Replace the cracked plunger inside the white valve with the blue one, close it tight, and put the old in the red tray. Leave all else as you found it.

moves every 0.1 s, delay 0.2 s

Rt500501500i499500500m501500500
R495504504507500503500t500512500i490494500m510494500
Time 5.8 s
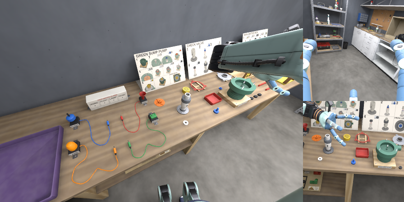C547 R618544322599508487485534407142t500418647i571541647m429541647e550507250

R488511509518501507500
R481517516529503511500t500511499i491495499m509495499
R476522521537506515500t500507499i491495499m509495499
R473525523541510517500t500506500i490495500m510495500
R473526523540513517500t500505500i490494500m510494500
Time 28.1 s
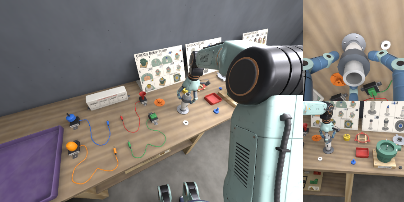C547 R557623372500600500437500422062t500461646i534519646m466520646e552527291

R500500500500555500500
R500501500500556500500
R500500500500555500500
R500500500500556500500
R500500500500556500500
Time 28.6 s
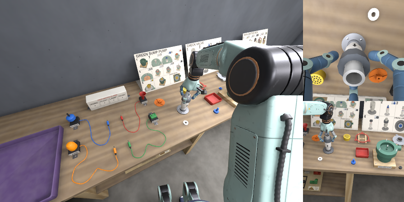C547 R557623372500600500401500514064t500460646i535520646m466520646e552527291

R500500500500555500500
R500500500500555500500
R500500500500555500500
R500500500500556500500
R500500500500556501500
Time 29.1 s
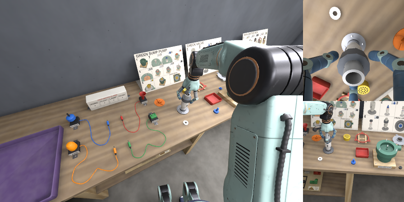C547 R557623372500600500462500592064t500460646i535520646m466520646e552527291

R500500500500555501500
R501500500500555500500
R500500500500556500500
R500500500500555500500
R500500500500555500500
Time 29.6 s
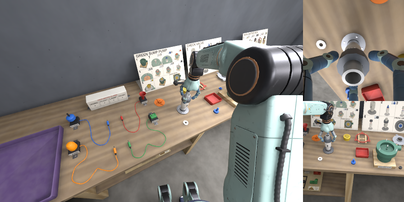C547 R557623372500600500561500579064t500460646i535520646m466520646e552527291

R500500500500556500500
R500500500500555500500
R500500500500555500500
R500500500500556500500
R500500500500553500500
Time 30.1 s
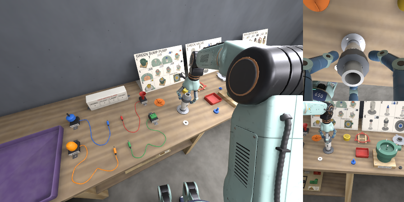C547 R557623372500600500599500488064t500460646i535520646m466520646e552527291

R500500500500543500500
R500500500500531500500
R500500500500517500500
hold
hold
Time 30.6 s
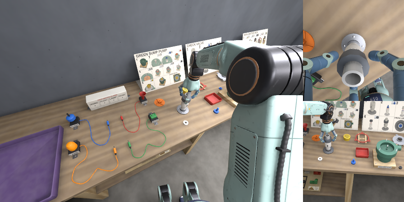C547 R557623372500600500561500421064t500460646i535520646m466520646e552527291

Rt500504500i496498500m504497500
hold
R500500500500499500500i496498500
R500500500500498500500t500504500i496498500m501500500
R500500500500497500500t500508498i490494497m511494497
R500500500500495500500t500517495i479488492m523487491
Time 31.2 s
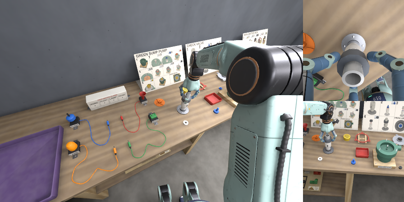C547 R557623372500600500560500420057t500464646i531518646m468518647e552527291

R500500500500488500500t500522492i474484487m529483486
R500499500500480500500t500519494i477486490m526486489
R500499500500465500500t500517494i480488491m523487490
R500499500500452500500t500515495i481489493m521489492
R500499500500445500500t500514496i483490494m519489493
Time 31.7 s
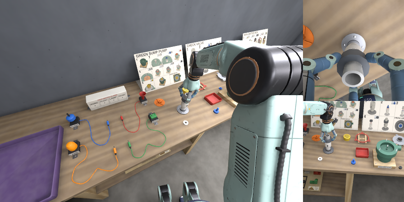C547 R557623372500600500574500433051t500466646i529517646m470517646e552527291

R500499500500445500500t500513496i484491494m518490493
R500499500500445500500
R500499500500445500500t500512496i485491494m517490494
R500499500500445500500
R501499500500445500500m517491494
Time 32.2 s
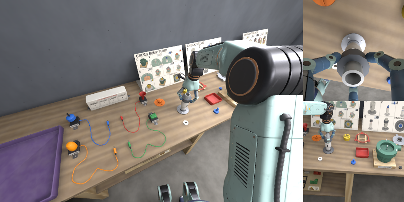C547 R557623372500600500597500523052t500466646i529517646m470517646e552527291

R501499500500445500500i485492494
R501499499500445500500
R501499500500445500500
R501499500500445500500
R501499500500445500500t500513496i483492494m516490494
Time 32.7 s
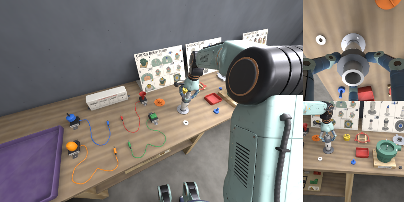C547 R557623372500600500528500596052t500465646i529516646m470517646e552527291

R501499500500444500500
R501499500500445500500
R501499500500446500500
R501499500500445500500
R501499501500445500500
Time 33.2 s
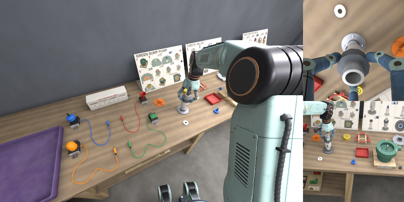C547 R557622372500600500440500580052t500466646i529517646m471517646e552527291

R501499501500444500500
R501499501500444500500
R501499501500445500500
R500499501500444500500
R500499500501444500500
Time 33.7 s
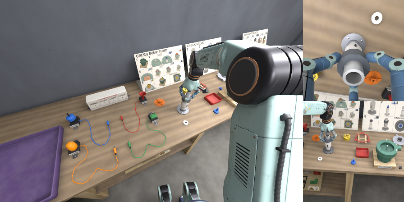C547 R557622372500600500402500479052t500466646i529517646m470517646e552527291

R500499500501447500500
R500498500500457500500
R500498501500469500500
R500499500500483500500
hold
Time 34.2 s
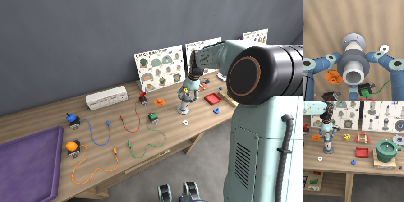C547 R557622372500600500462500407052t500466646i529517646m470517646e552527291

hold
R500500500500500500500
hold
Rt500509498i487494496m512491496
R500501500t500503499i496498499m504497499
R500502500t500499500i501500500m499501500
Rt500497500i503502500m498502500
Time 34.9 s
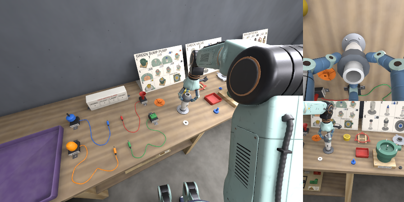C547 R557622372500600500477500403052t500466646i529517646m470517646e552527291

Rt500496500i503502500m497502500
R500498500t500497500
R500495500i502501500m498501500
R500491500t500499500i502501500
R500488500
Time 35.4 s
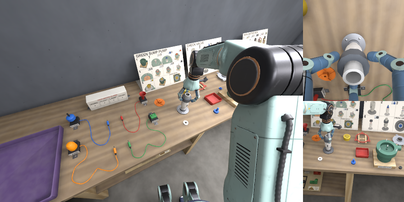C547 R557622372500600500477500403060t500462646i532519646m467519646e552527291

R500488500t500499500
R500490500m499500500
R500494500i501500500
hold
hold
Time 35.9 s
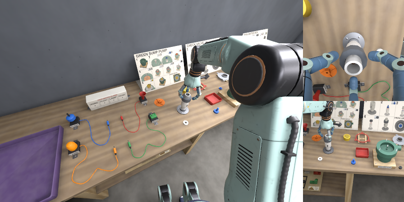C547 R557616372500600500477500403063t500460646i534520646m466520646e552526289

hold
Rt500511500i490495500m510494500
hold
Rt500511500i490495500m510494500
Rt500511500i491494500m511494500
Rt500510500i491494500m510494500
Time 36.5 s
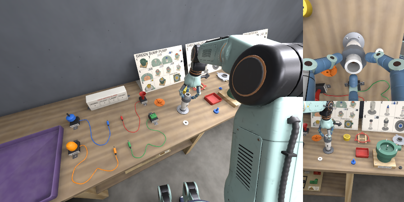C547 R557616372500600500477500403046t500470646i527516646m473515647e552525289

Rt500510501i491494501m509495500
Rt500504498i493496497m508496496
Rt500511494i485492491m516491490
Rt500516490i479488486m522487485
Rt500514493i482491490m518489489
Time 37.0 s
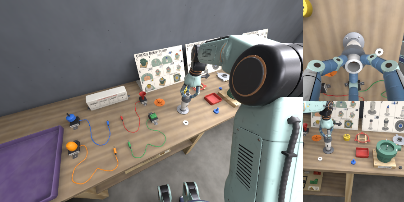C547 R557616372500600500477500403028t500478647i520511647m481511647e552525289

R500493500t500514493i482491490m518489490
R500480500i481491490
R502470500
R505468501
R517474505499503500500t500516493i480490489m520488489
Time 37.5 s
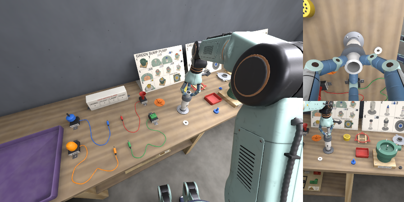C547 R557610372500600500477500403026t500479645i519510645m482511646e552525288

R535485511499508500500t500518491i477488486m522486486
R549499516499512500500t500520490i474487484m525484484
R554511517500513500500t500521489i473486483m526484482
R546524515500510500500
R532536510500505500500i474486483
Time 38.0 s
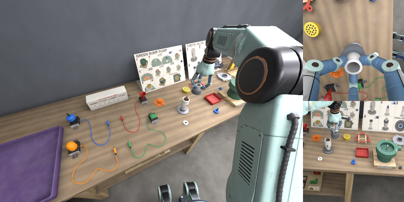C547 R574602377500600499465499406026t500479645i518510645m482510646e557527291

R518544506500502499500
R510548504501502499500
R507548503
R505544502501501500500
R503537501
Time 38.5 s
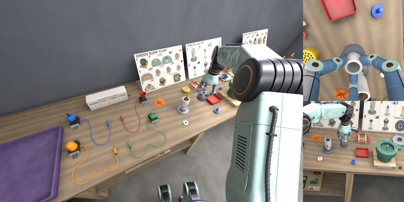C547 R587624381500600499457499410025t500479645i518510645m482510645e565537300

R502526501
R501520500
R501515500
R500511500
R500506500
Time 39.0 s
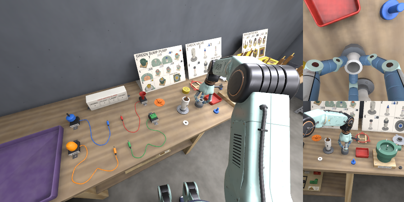C547 R588640381500600500456500410025t500479645i518510645m482510645e566542304

hold
hold
hold
Rt500512494i485490492m515491492
Rt500501500i498499500m502499500
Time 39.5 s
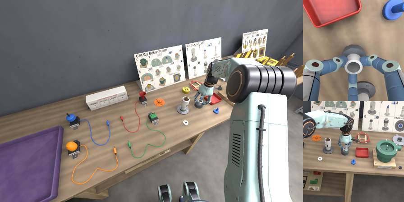C547 R588642381500600500456500410026t500479645i518511645m481509645e567544305

Rt500498500i502501500m499501500
Rt500496500i503502500m497502500
Ri503502500m497502500
Ri502501500m498502500
Rt500498500i502501500m498502500
Rt500498501i503501501m498502501
Rt500497501m498502501
Rm498502501
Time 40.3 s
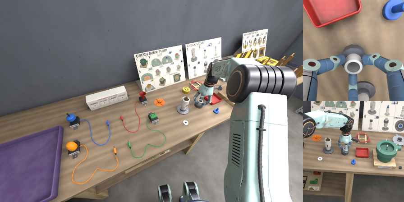C547 R588642381500600500456500410036t500474646i522514646m477512646e567543305

Ri502500500
hold
R500493500
R500478500
R500463499
R500450499
R495445498m500501500
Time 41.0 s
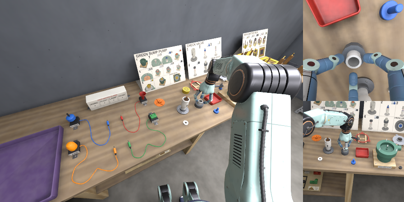C547 R588636381500600500456500410041t500471646i525514646m475514647e566542304

R486445495500499500500
R472457491499496500500
R457475487499491500500
R449491485499488500500
R450502484500489500500
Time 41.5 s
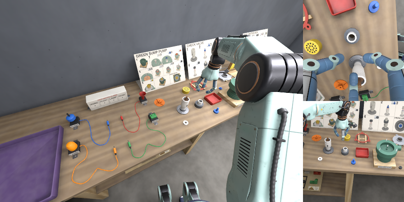C547 R580610379500600500460500408041t500471646i525514646m475515647e562532296

R458512486500491500500
R472521491500493501500
R484526496500496501500
R494523499
R498517499
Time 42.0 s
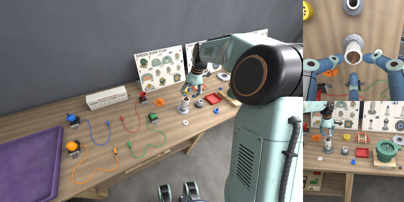C547 R558615372500600500477500403041t500471646i525514646m475515647e553525289

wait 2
R500500500
hold
Rt500504500i496498500m504497500
hold
Rt500505500i496498500m505497500
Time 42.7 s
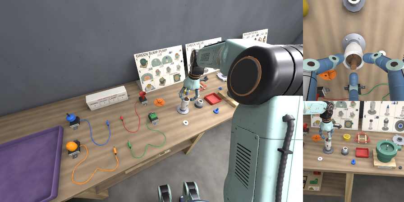C547 R557621372500600500477500403041t500471646i525514646m475515647e552527291

Rt500504500i496498500m505497500
Rt500504500i496498500m505497500
Rt500504500i496498500m505497500
Rt500504500i496498500m505497500
Rt500504500i496498500m505497500
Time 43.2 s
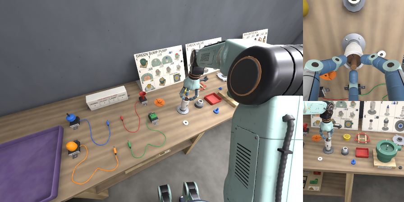C547 R557621372500600500477500403028t500478646i520511646m482511647e552527291

Rt500504500i496498500m505497500
Rt500504500i496498500m505497499
Rt500504500i496497500m505497499
Rt500504500i496497500m505497500
Rt500504500i496497500m504498500
